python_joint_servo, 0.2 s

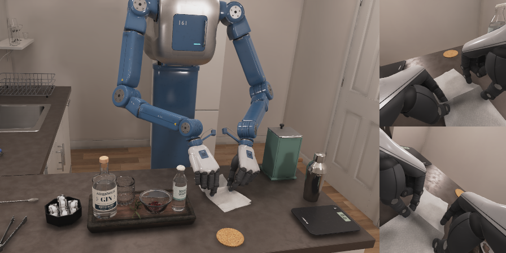R joints 20 12 -42 82 7 -54 30, 720 0 29, -1 7 -100, 97 24 1, 23, tips 21 35 177, 22 98 178, 9 61 105, -14 57 94, -30 55 84. L joints 14 26 -39 88 17 -42 53, 700 112 21, 3 -39 -92, -100 -9 1, 0, tips 22 -56 176, 23 -78 178, 10 -64 90, -15 -61 80, -32 -59 73. Torso joints 745. Camera 1937 -421 797, -91 24 -35, 23 97 7
right.servo_j([0.346, 0.202, -0.725, 1.432, 0.126, -0.947, 0.528])
right.gripper.move(0.023)
right.move_thumb(0.021, 0.035, 0.177)
right.move_index(0.022, 0.098, 0.178)
right.move_middle(0.009, 0.061, 0.105)
right.move_ring(-0.014, 0.057, 0.094)
right.move_little(-0.030, 0.055, 0.084)
left.servo_j([0.242, 0.455, -0.689, 1.539, 0.296, -0.736, 0.925])
left.gripper.move(0.000)
left.move_thumb(0.022, -0.056, 0.176)
left.move_index(0.023, -0.078, 0.178)
left.move_middle(0.010, -0.064, 0.090)
left.move_ring(-0.015, -0.061, 0.080)
left.move_little(-0.032, -0.059, 0.073)
torso.move(0.745)

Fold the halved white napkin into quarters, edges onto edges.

right.servo_j([0.344, 0.197, -0.726, 1.422, 0.119, -0.936, 0.530])
right.move_index(0.022, 0.097, 0.178)
right.move_middle(0.009, 0.062, 0.105)
left.servo_j([0.242, 0.453, -0.689, 1.536, 0.295, -0.734, 0.925])
left.move_thumb(0.022, -0.062, 0.174)
left.move_index(0.023, -0.072, 0.176)
left.move_middle(0.010, -0.064, 0.089)
left.move_little(-0.031, -0.059, 0.073)
